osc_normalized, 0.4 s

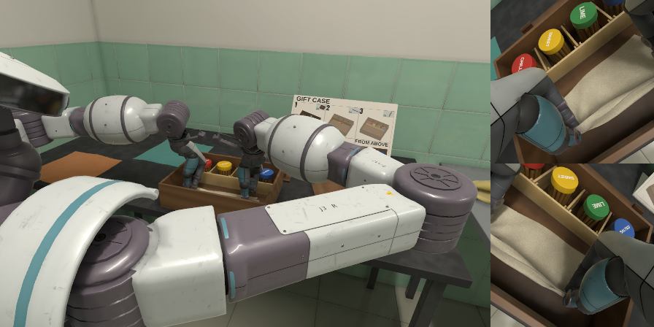R 651 -258 825, -36 -1 -93, 93 1 -36, 0, tips 21 47 154, 25 65 155, 9 56 78. L 664 -66 827, -36 5 -93, -92 14 36, 0, tips 21 -46 153, 25 -65 155, 9 -56 79. Base. Camera -124 -430 1334, 88 20 -43, 23 -97 3

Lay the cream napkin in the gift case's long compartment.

[-0.051, 0.003, -0.034, 0.010, 0.073, 0.000, 1.00, 0.000, 0.000, 0.000, 0.000, 0.000, 0.000, 0.000, 0.000, 0.000, -0.051, 0.002, -0.034, 0.015, 0.069, -0.001, 1.00, 0.000, 0.000, 0.000, 0.000, 0.000, 0.000, 0.000, 0.000, 0.000, 0.000, 0.000, 0.000]
